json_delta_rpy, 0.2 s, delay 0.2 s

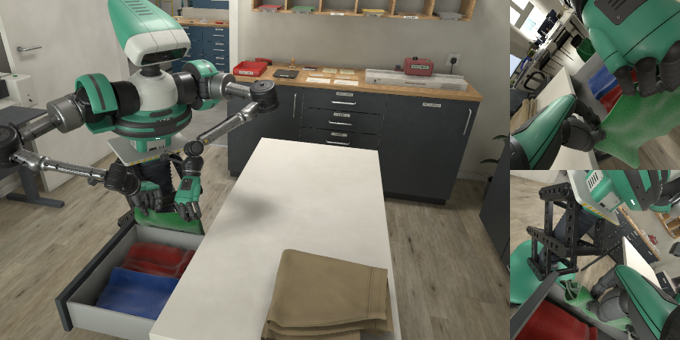R 312 -171 820, 5 14 -99, -60 79 8, 4, tips 14 34 125, 19 52 125, 7 52 127, -13 48 122, -28 49 109. L 421 -81 816, 1 15 -99, -59 80 11, 4, tips 18 -33 125, 22 -52 126, 9 -51 126, -12 -47 122, -27 -49 109. Base. Camera 1323 -544 1520, -68 56 -47, 62 78 2

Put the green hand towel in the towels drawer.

{"right": {"position": {"x": 9.0, "y": -12.3, "z": -6.9}, "rotation": {"roll": 0.5, "pitch": 0.1, "yaw": 0.0}, "grip": 0.00}, "left": {"position": {"x": 8.5, "y": -13.9, "z": -6.2}, "grip": 0.00}}
